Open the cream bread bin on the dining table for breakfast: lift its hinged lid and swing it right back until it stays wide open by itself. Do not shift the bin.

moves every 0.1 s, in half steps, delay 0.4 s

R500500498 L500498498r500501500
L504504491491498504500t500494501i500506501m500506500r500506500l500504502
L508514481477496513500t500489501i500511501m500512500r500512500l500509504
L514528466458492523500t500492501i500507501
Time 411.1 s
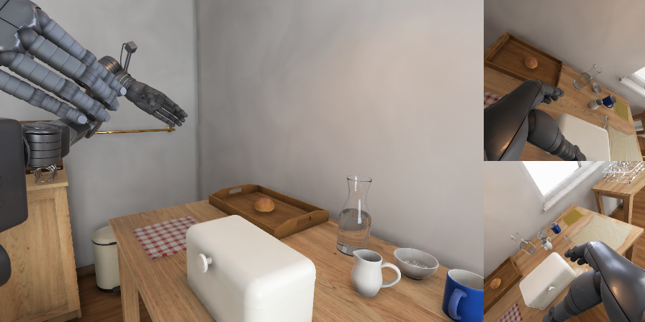C512 R452495330514554583593522470096t515488623i521606624m504606625r487607622l472604602e395524252 L448507451564545438445470422096t515512623i521394624m504394625r487393622l472396602e356520508

L518538455444488530500t500494500i500505500m500505500r500505500
L522542448435484534500t500496500i500502500r500502500l500501501
R500498498 L523542446434484536500t500489501i500506500m500502500
L521542445432484538500t500498500i500501500m500501500
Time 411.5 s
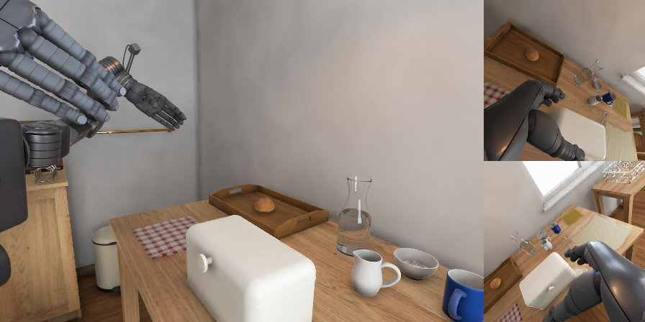C512 R452495330514554583593522470096t515488623i521606624m504606625r487607622l472604602e395524252 L449508449563542434449459425086t515504624i521403626m504402625r487402622l472402605e358519508

L521542445434484538500t500502500
L521540443432484538500i500498500
L521540443434484536500
L522540441434484536500
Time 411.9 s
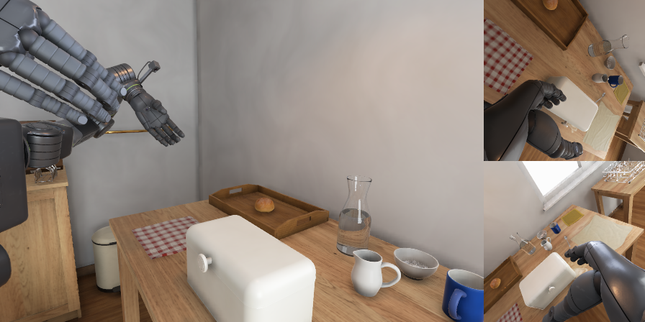C512 R452495330514554583593522470096t515488623i521606624m504606625r487607622l472604602e395524252 L453516439562526426471420448074t515496625i521408626m504406625r488405622l472404607e366519509

L520542441434484538500
L520540441434484536500
L520542441434482538500
L517542442434482536500
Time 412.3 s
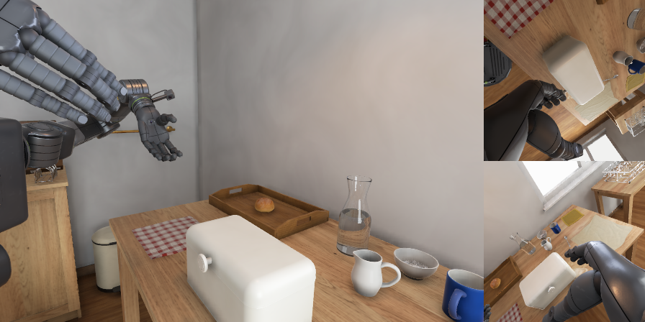C512 R452495330514554583593522470096t515488623i521606624m504606625r487607622l472604602e395524252 L457524427566507426499401490078t515499625i521406626m504406625r488406622l472404607e371520509

L515540442432484536500
L515538444433484534500
L514538446432484536500
L510538449433482534500
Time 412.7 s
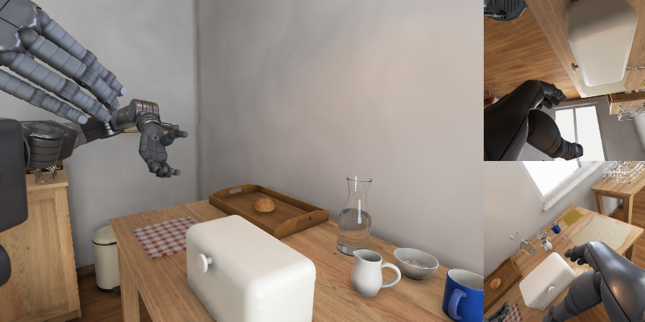C512 R452495330514554583593522470096t515488623i521606624m504606625r487607622l472604602e395524252 L462532416575493434523410536078t515500625i521406626m504406625r488406622l472404607e377522509

L505536450433482534500
L502534453433482534500
L502532455433480532500
L497532458433480532500
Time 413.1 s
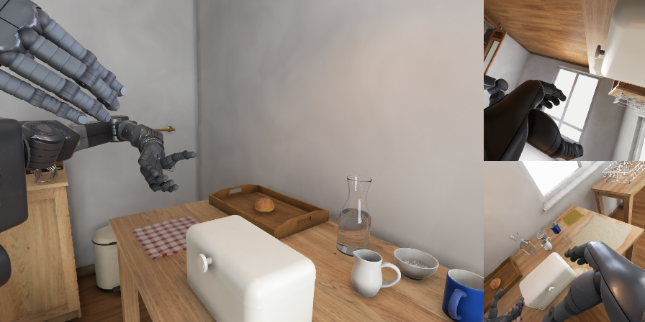C512 R452495330514554583593522470096t515488623i521606624m504606625r487607622l472604602e395524252 L466540406585485449535445575078t515500625i521406626m504406625r488406622l472404607e384525508

L496530464433478534500
L494528470433478532500
L494528472431478532500e545590455
L493528476433478532500
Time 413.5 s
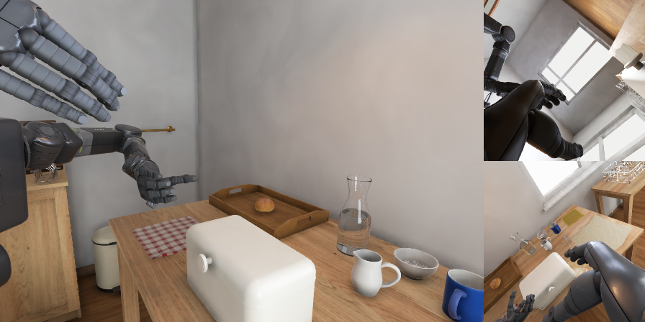C512 R452495330514554583593522470096t515488623i521606624m504606625r487607622l472604602e395524252 L467548397594487469531494595078t515500625i521406626m504406625r488406622l472404607e394535505

L493528478435476534500
L494532480435476534500
L496532483437476535500
L499536487437476535500e504592427
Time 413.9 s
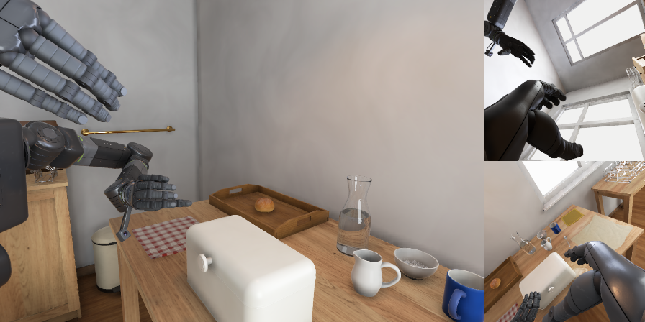C512 R452495330514554583593522470096t515488623i521606624m504606625r487607622l472604602e395524252 L466554392599500486512544589078t515500625i521406626m504406625r488406622l472404607e404552498

L503540488435474534500e499588422
L506542491437474533500
L510544492440474531500
L513540497449478527500
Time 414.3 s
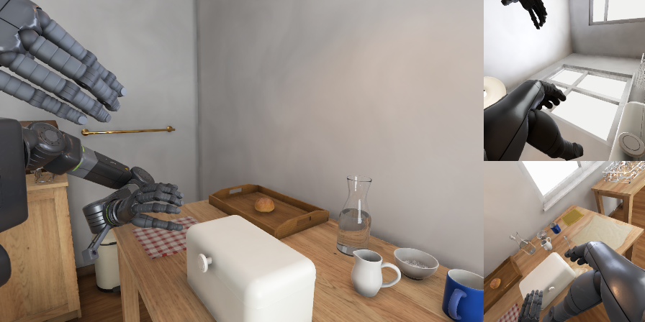C512 R452495330514554583593522470096t515488623i521606624m504606625r487607622l472604602e395524252 L466562389598522498484578560078t515500625i521406626m504406625r488406622l472404607e408572486

L512534501461482520500
L509522504477490513500
L503510503488496506500
hold
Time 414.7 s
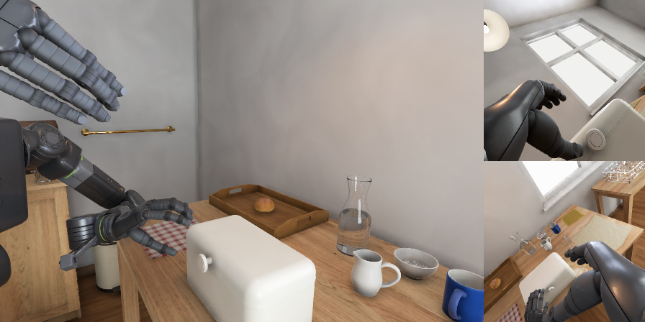C512 R452495330514554583593522470096t515488623i521606624m504606625r487607622l472604602e395524252 L467572387590543500457589517078t515500625i521406626m504406625r488406622l472404607e407588470

hold
hold
hold
hold
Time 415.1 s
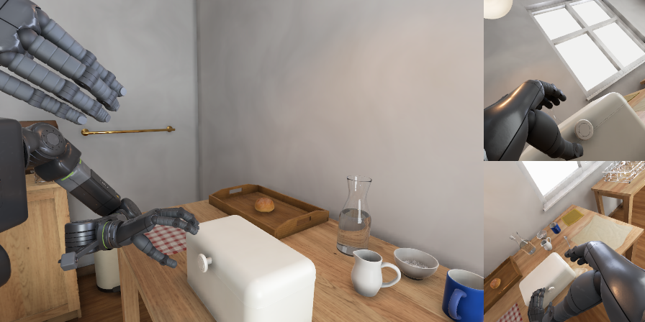C512 R452495330514554583593522470096t515488623i521606624m504606625r487607622l472604602e395524252 L469576387586550498450586500078t515500625i521406626m504406625r488406622l472404607e404594464

L498494502
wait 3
L515508495e511496498
L531518491e516494493
L545524490
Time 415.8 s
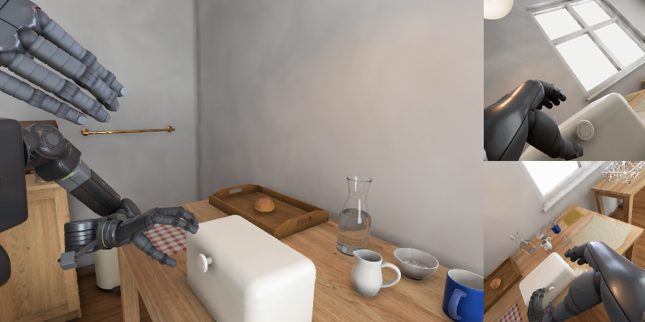C512 R452495330514554583593522470096t515488623i521606624m504606625r487607622l472604602e395524252 L468576387586550498450586501078t515500625i521406626m504406625r488406622l472404607e404594464

L551526491
L554524498
L551518503
L539510509
L526504510
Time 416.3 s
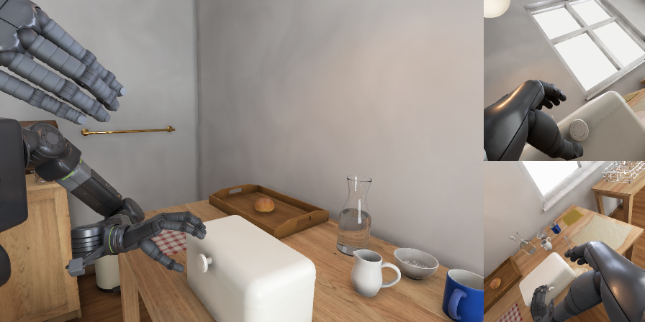C512 R452495330514554583593522470096t515488623i521606624m504606625r487607622l472604602e395524252 L474579386586550499450586501078t515500625i521406626m504406625r488406622l472404607e406593463

L513500507
L503498503
hold
hold
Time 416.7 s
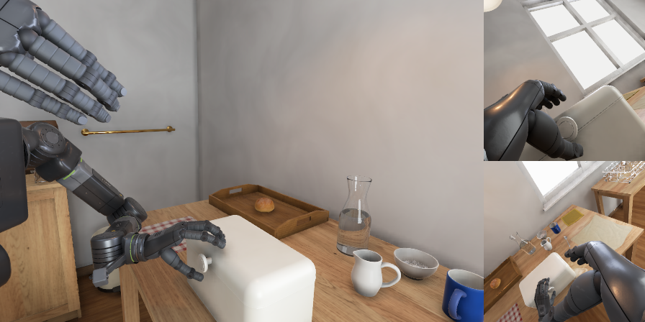C512 R452495330514554583593522470096t515488623i521606624m504606625r487607622l472604602e395524252 L484583386586550498450586501078t515500625i521406626m504406625r488406622l472404607e408592463

L498482502502500502500e512492501
L500464502501500506500
L505442503499498512500
L511424505500496516500
L519408508499496520500e556468480
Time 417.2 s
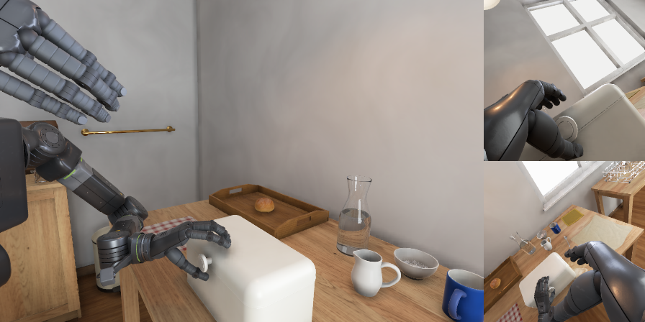C512 R452495330514554583593522470096t515488623i521606624m504606625r487607622l472604602e395524252 L486583386586550498450586501078t515500625i521406626m504406625r488406622l472404607e409591463

L527402514499496522500t499497500e564456480
L538400521501496525500t499496500e568446481
L545404527501498523500e564444480
L552414532499498522500t500496501e556442486
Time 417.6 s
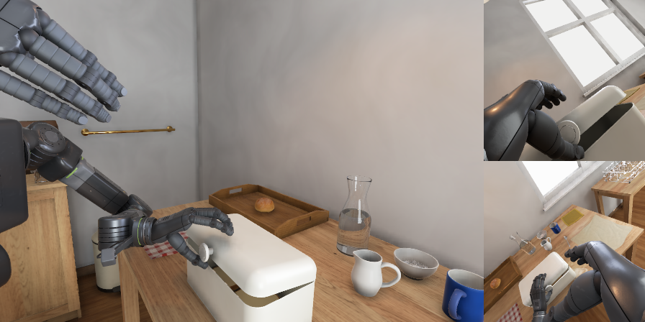C512 R452495330514554583593522470096t515488623i521606624m504606625r487607622l472604602e395524252 L487574387582557500443582500081t516503624i521406626m504406625r488406622l472404607e414589461

L557420538498496520500t500496501e550440489
L566426542498496518500
L570436545500496518500t500496500
L575446548500496516500
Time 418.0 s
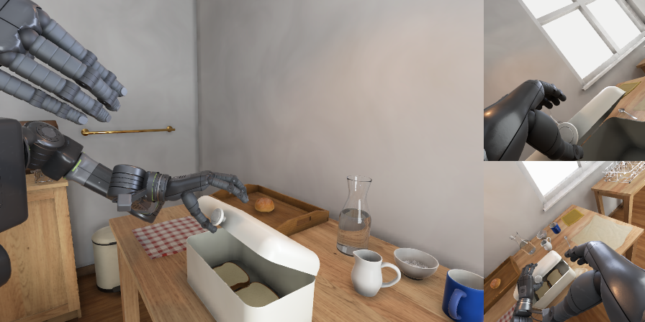C512 R452495330514554583593522470096t515488623i521606624m504606625r487607622l472604602e395524252 L494556391572569502431572499080t515502624i521406626m504406625r488406622l472404607e427579457

L577454550499496514500t500497500
L575466550499496512500
L571474549498496510500
L566484546499498506500t500499500
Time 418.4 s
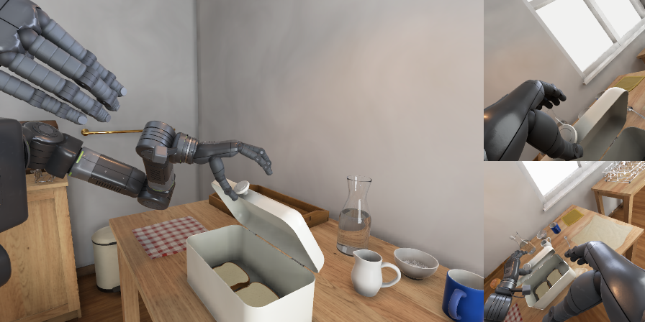C512 R452495330514554583593522470096t515488623i521606624m504606625r487607622l472604602e395524252 L507542398562579503421562497079t515500625i521406626m504406625r488406622l472404607e436567456

L562490545499498504500
L558496542501496504500t500501500
L553500537t500502500
L541502528
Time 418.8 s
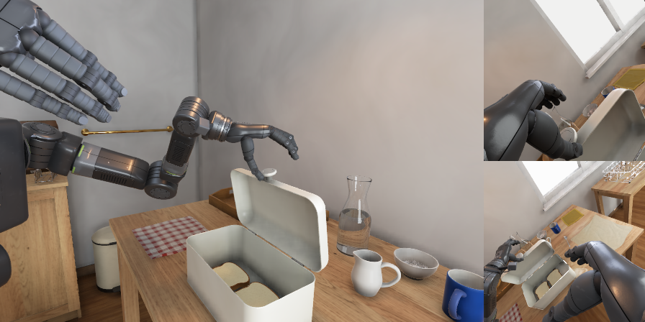C512 R452495330514554583593522470096t515488623i521606624m504606625r487607622l472604602e395524252 L522535408554584504416554494077t515498624i521406626m504406625r488406622l472404607e441558455

L528502521500498500500
L514500511t500501500
hold
hold
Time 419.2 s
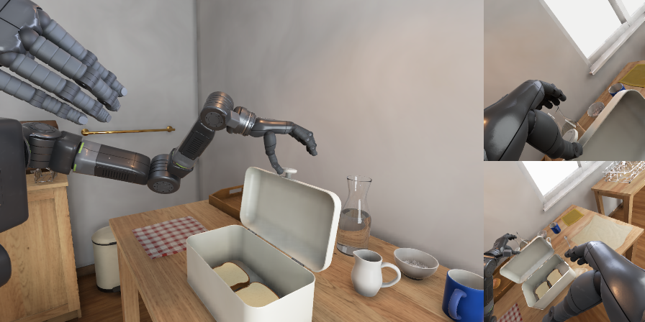C512 R452495330514554583593522470096t515488623i521606624m504606625r487607622l472604602e395524252 L534534416550586505414551493077t515499624i521406626m504406625r488406622l472404607e443554454

hold
hold
hold
L496498499
